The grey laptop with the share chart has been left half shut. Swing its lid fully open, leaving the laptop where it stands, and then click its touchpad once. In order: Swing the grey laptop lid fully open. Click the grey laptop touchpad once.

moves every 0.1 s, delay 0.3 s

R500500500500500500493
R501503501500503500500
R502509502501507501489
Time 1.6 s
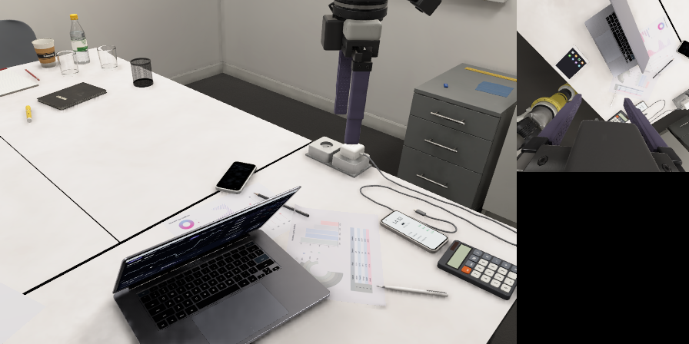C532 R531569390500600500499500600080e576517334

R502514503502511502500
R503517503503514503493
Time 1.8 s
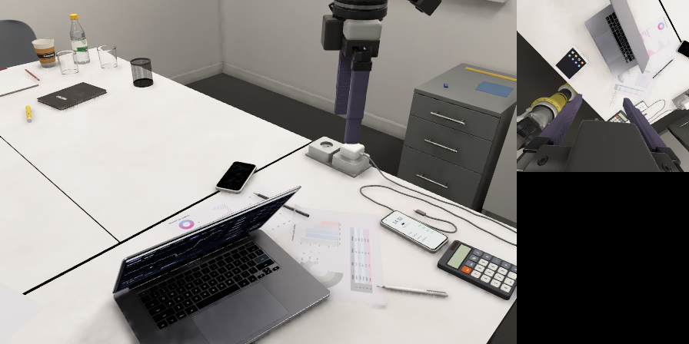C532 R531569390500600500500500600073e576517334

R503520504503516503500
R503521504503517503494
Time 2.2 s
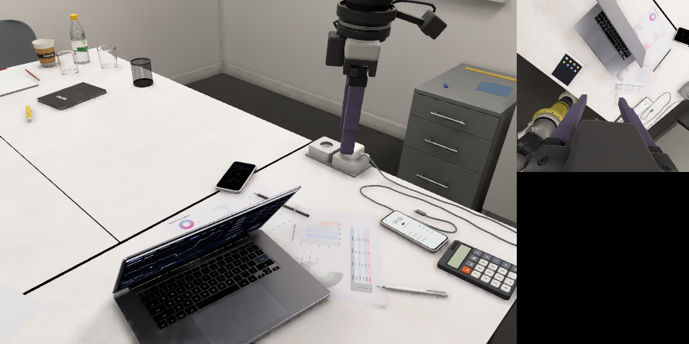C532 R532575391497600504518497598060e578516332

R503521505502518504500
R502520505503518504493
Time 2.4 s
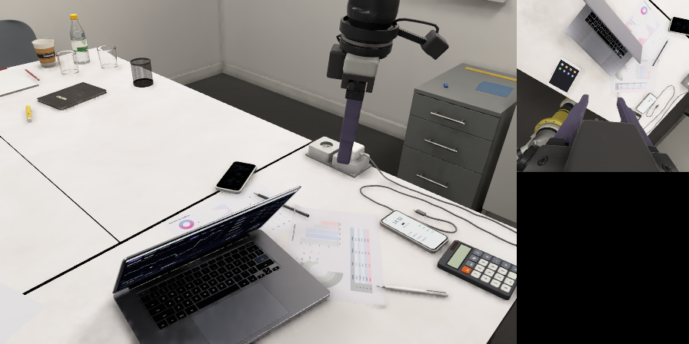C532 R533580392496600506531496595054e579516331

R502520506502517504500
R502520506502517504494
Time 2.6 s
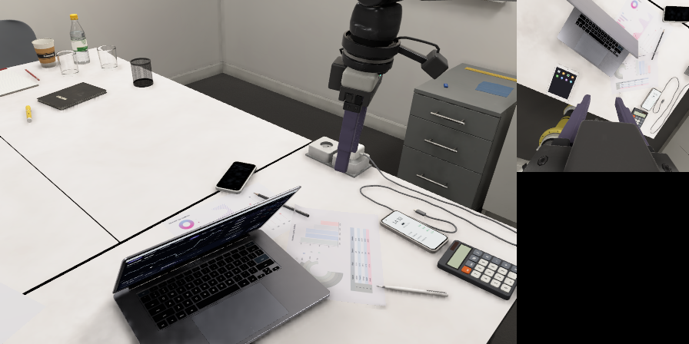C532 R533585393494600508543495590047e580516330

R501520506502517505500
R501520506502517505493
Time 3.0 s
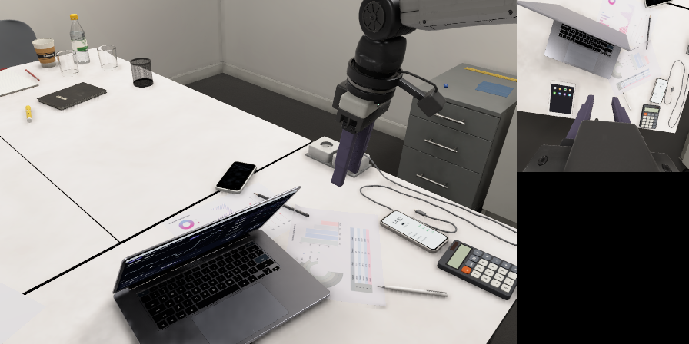C532 R534594396491599513566496575034e581516329

R500519506501518505500
R500519506501517506493
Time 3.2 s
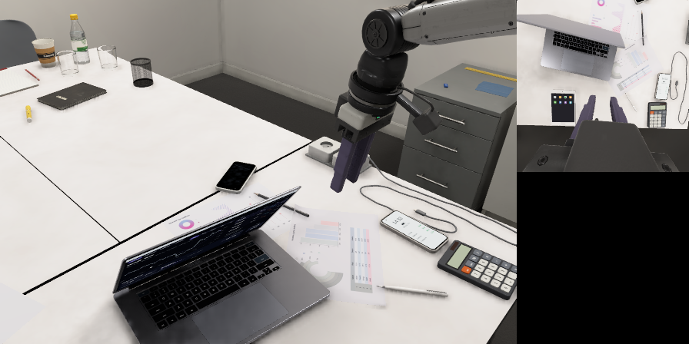C532 R534598397489598516575498566027e581517329

R500519507502516506500
R500519507501517506495
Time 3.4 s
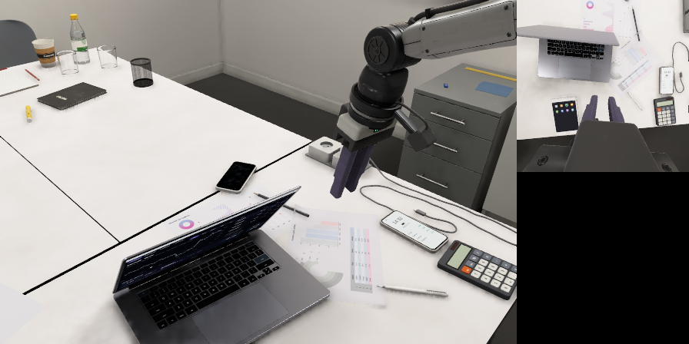C532 R535602398487597518584501555020e581517330

R499518507501517506500
R499518507501517506494
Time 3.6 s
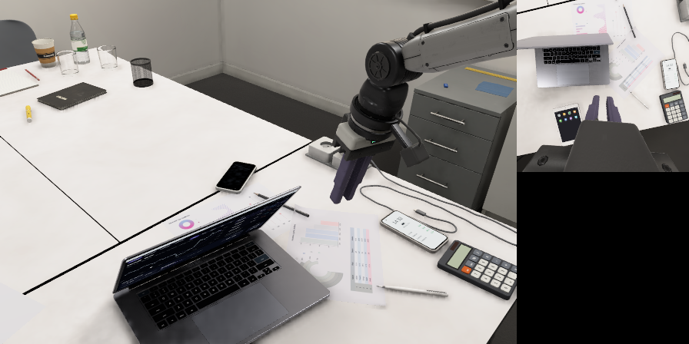C532 R535607400485597521590504544013e581518330

R499518508501517507500
R498519508501517507500
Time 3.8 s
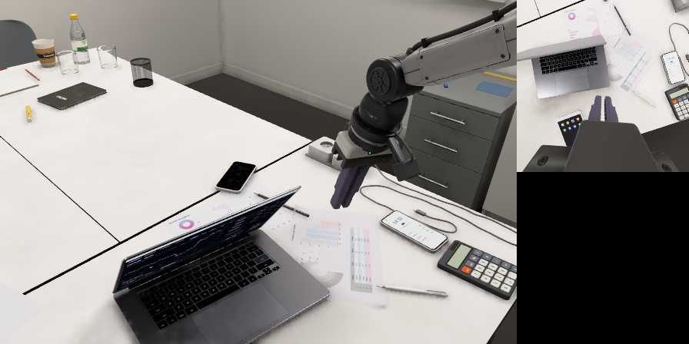C532 R535611401484596524594508532006e581518331

R498518508500516507500
R498517507500516508500
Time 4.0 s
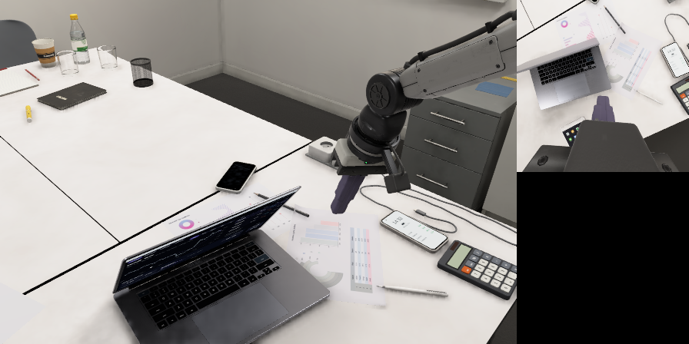C532 R534615403483595527597512520000e580519333

R498518508500516508500
R497518508500516508500
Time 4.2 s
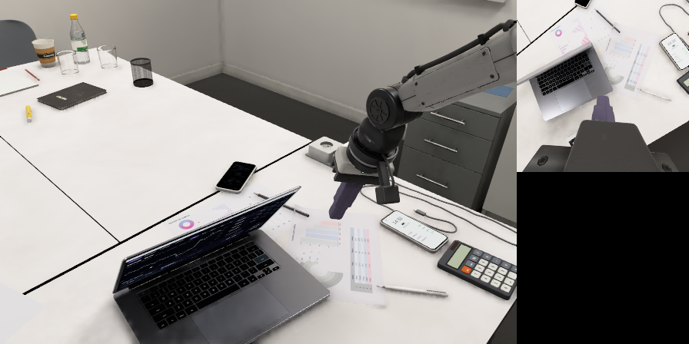C532 R534619405481594530598517507000e579520334

R496517508500516508500
R496516509500516508500
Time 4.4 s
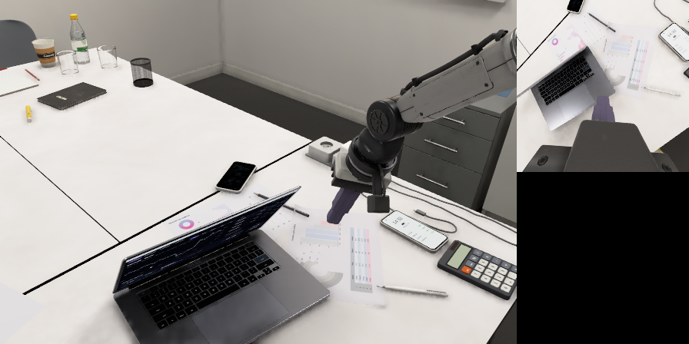C532 R533623406479593532597523495000e578521336

R496517509500516508500
R496516509500516509500
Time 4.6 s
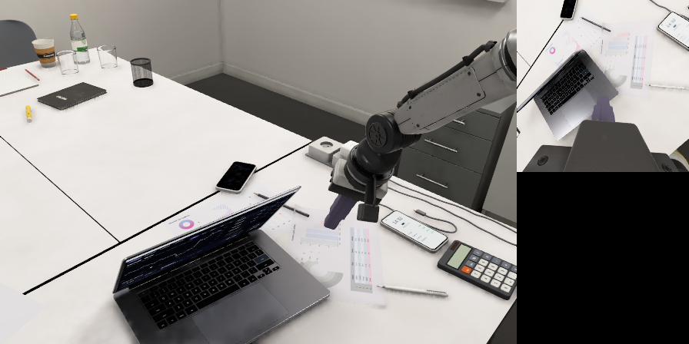C532 R533627408478591534594529483000e577523338

R496516509500515510500
R495516510499515510500
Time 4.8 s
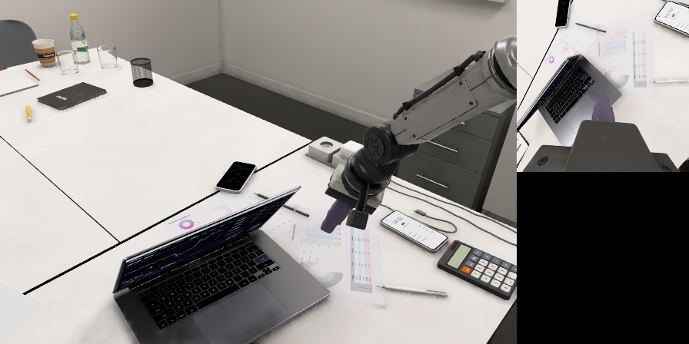C532 R532630410477590537590534472000e575524341

R495516510499516509500
R495515510499516509500
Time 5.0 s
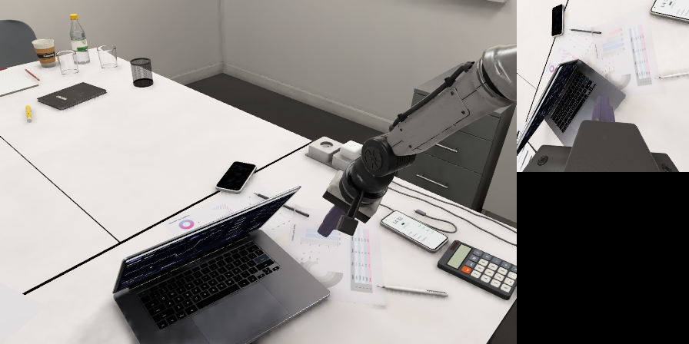C532 R531634412475588540583541462000e574526343

R494515509499514510500
R494514509499514510500
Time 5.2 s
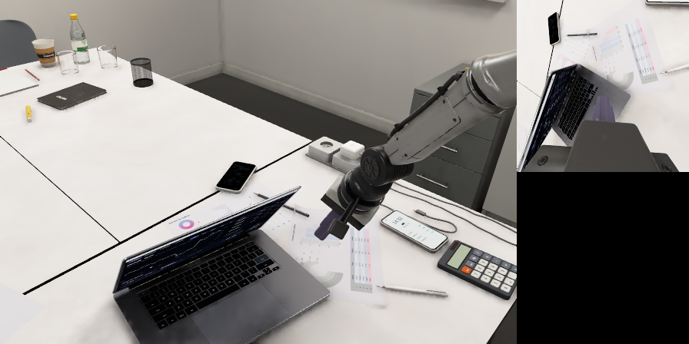C532 R530637414473587542575546452000e573528346

R495512508499512509500
R496509507499509507500
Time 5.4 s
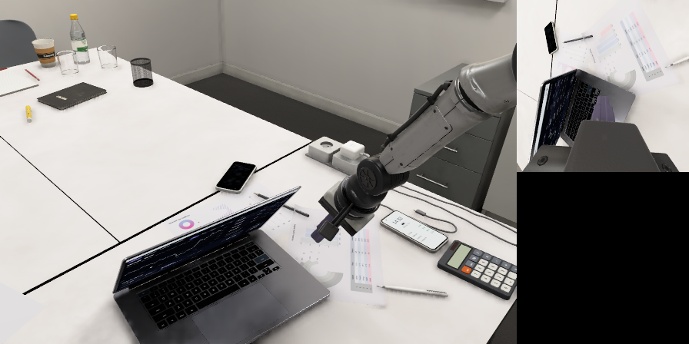C532 R529641417473585544565551443000e571530349

R497506504500506504500
R499502502500502502500
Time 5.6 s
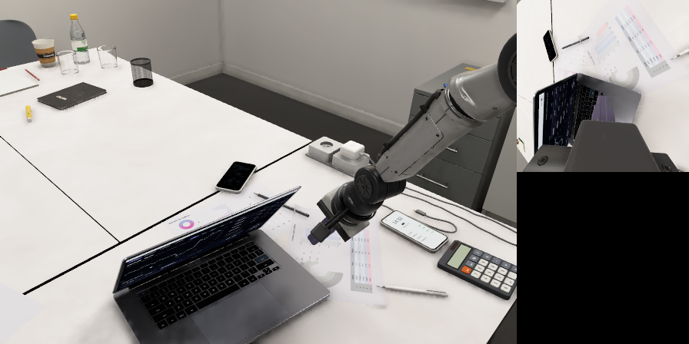C532 R528644419471584547555554437000e569533351

hold
hold
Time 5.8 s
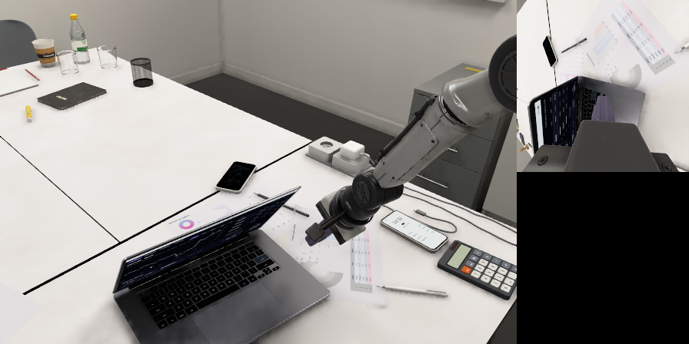C532 R527645420470582548549556433000e568535353

R499502501
R494508507
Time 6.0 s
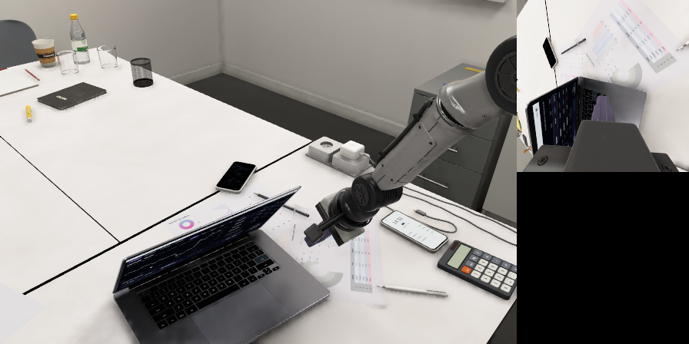C532 R527646420470582549548557433000e568535353

R488516514
R482524522
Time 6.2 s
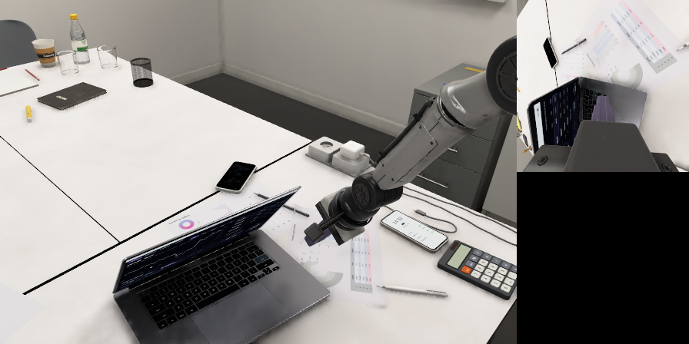C532 R527646420470582549548557433000e568535353

R479530526
R479531527499499500500
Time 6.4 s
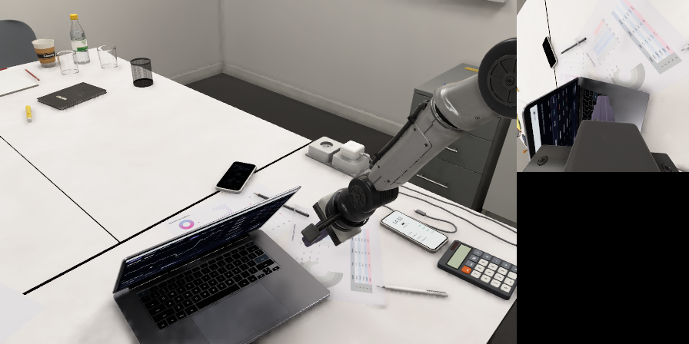C532 R525648422470582548548557433000e567537355

R480529524
R485524519499500500500
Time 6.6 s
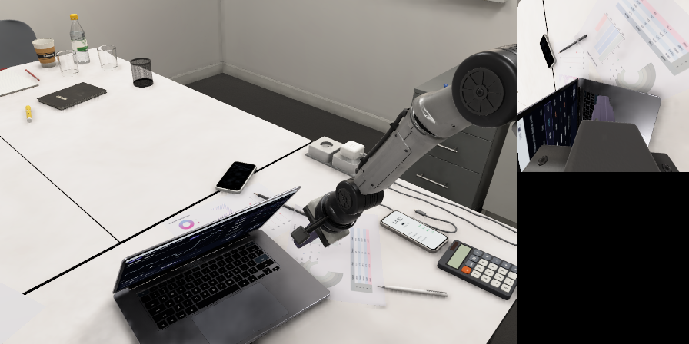C532 R522652426470582548548557433000e564541360

R490518513
R495511507
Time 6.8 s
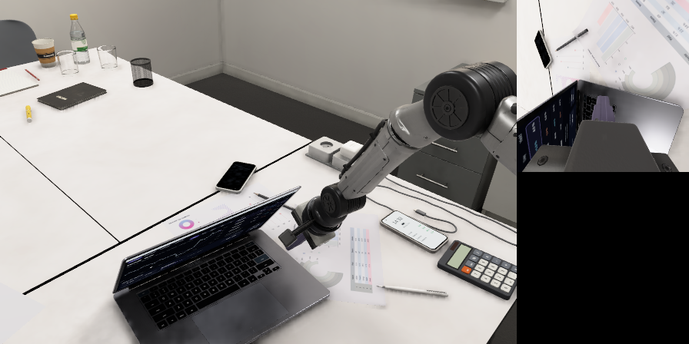C532 R516661433470583547548556433000e559548366

R498508501
R500506500
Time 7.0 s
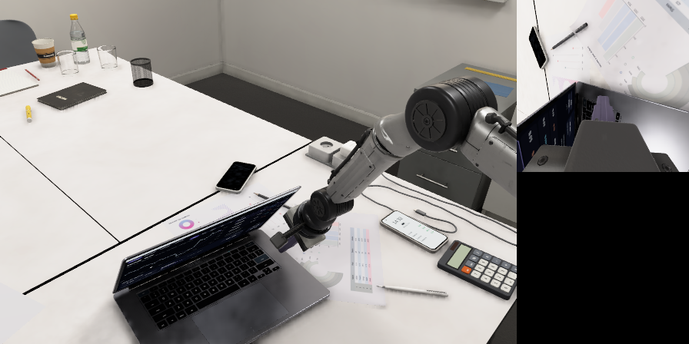C532 R513666437470583547548555432000e556554370

R500505500
R500507500
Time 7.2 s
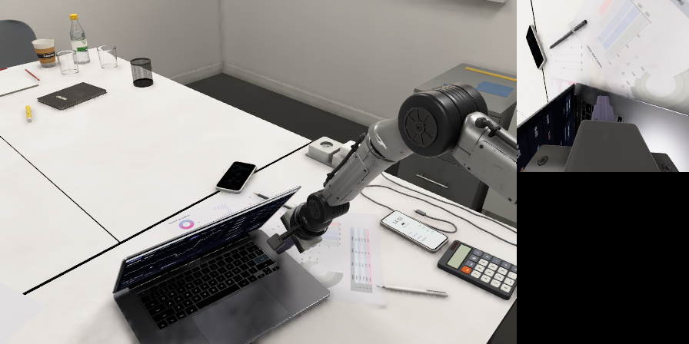C532 R513668438470583547548556432000e555557372

R500508500
R500510500
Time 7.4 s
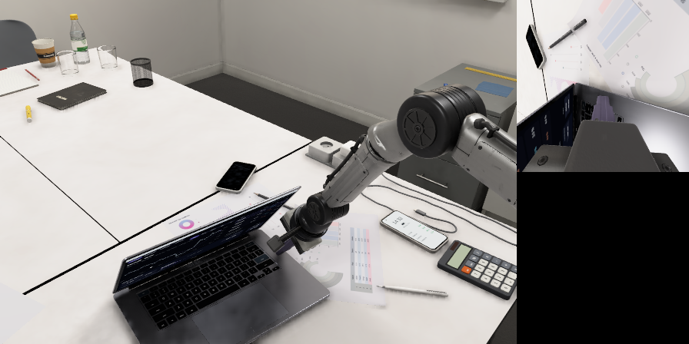C532 R512668438470583547548556432000e555558372

R500511500
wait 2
R500512500496500497500
R500513500493500495500
R500514500491500494500
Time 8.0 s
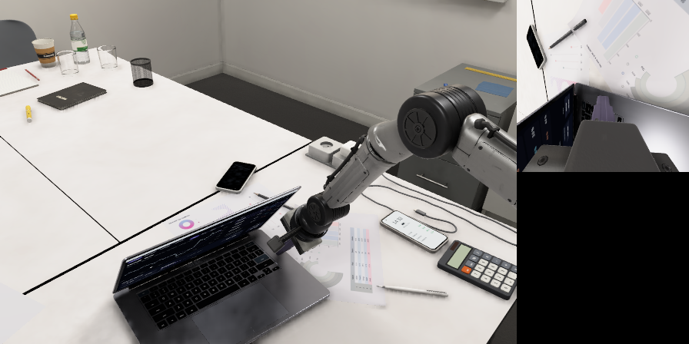C532 R512668438470583547548556433000e555558372

R500515500490500493500
R501516499490500493500
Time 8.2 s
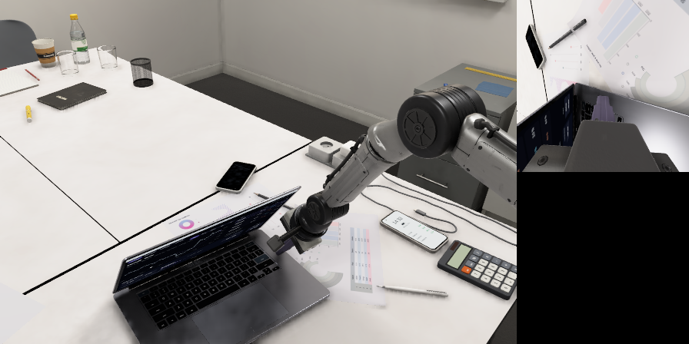C532 R512668438471584546549554432000e555558372

R502516497490500493500
R502517497490500493500
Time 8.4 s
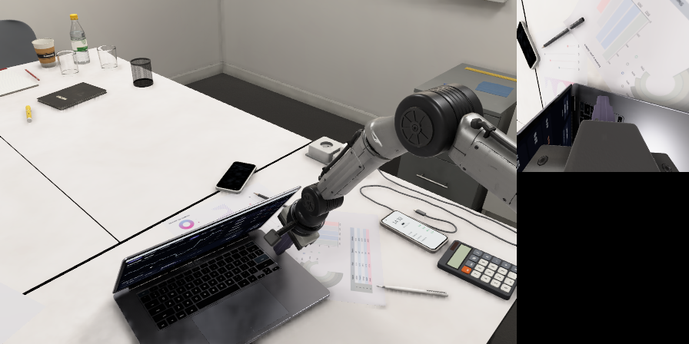C532 R512668438474588540551548428000e554558373

R503517496489499492500
R503517496488499492500
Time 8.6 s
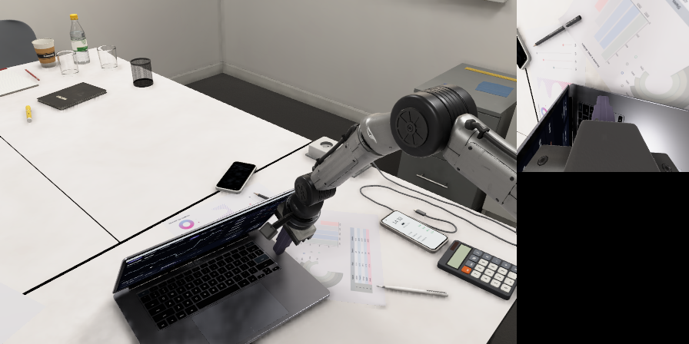C532 R512668438478592534553540425000e553559375

R503517496486500491500
R503517496487500491500
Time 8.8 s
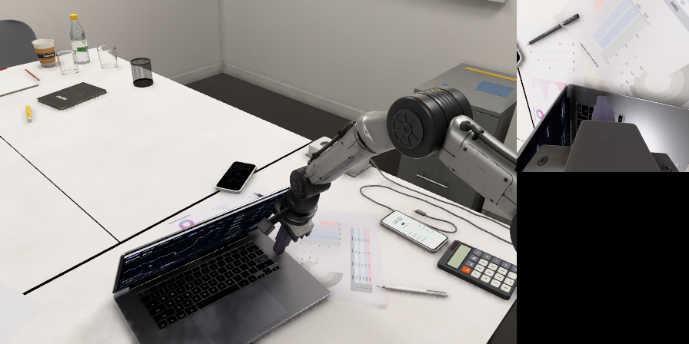C532 R512669438481594529554534423000e553560376

R503517496488500491500
R503517496489500492500
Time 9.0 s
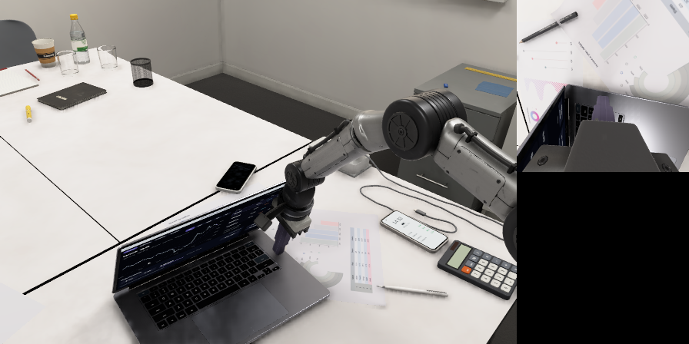C532 R512669438485596523556527422000e552562377

R503517496490500493500
R503516495490500493500
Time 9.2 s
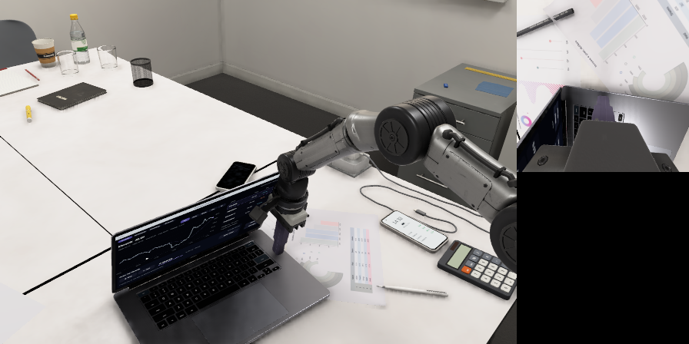C532 R512669438491599514557517420000e550565380

R503516495491500494500
R503515496492500495500
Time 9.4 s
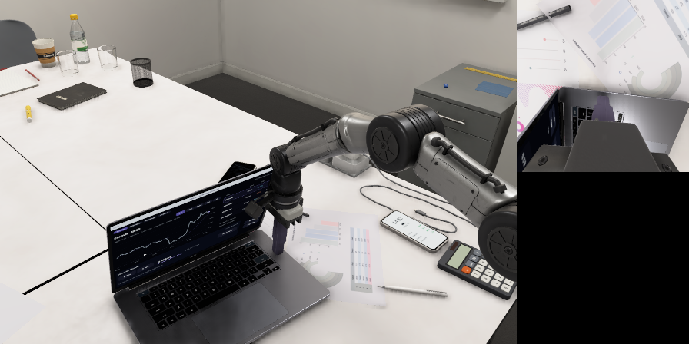C532 R512669438495600508558509419000e549569382

R503515496492500495500
hold
